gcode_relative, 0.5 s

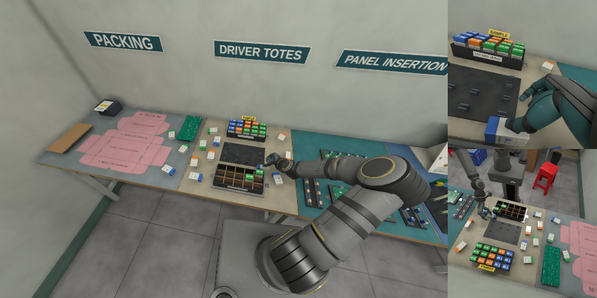R 508 -6 52, 18 49 -85, 93 -36 -1, 24, tips 13 14 105, 12 64 105, 6 36 62. Base. Camera 15 167 751, 62 7 -78, 12 -99 0

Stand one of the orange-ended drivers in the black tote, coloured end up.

G91 G1 X20.7 Y-56.8 Z10.6 A-12.0 B5.2 C-34.2 S23.2
